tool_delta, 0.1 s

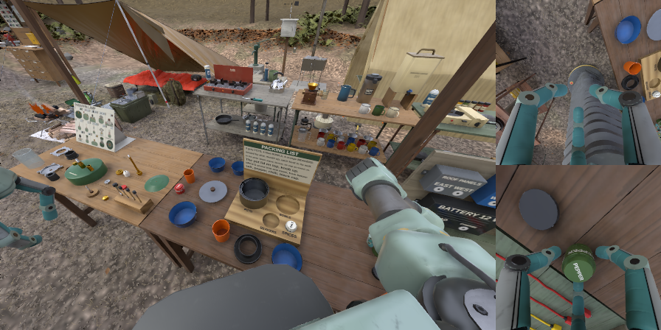R 562 728 272, 0 100 -1, 8 1 100, 61, tips 0 -39 147, 33 20 147, -33 19 147. L -403 294 148, 0 100 0, 26 0 96, 40, tips 0 28 147, 24 -14 147, -24 -14 147. Base. Head -15 42. Camera 757, 0 67 74, 100 0 0

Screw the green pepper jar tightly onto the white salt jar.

R500500500500500500493t500504500i496497500m505498500 L500500500500500500501t500500500i500499501m500500500 B500500500
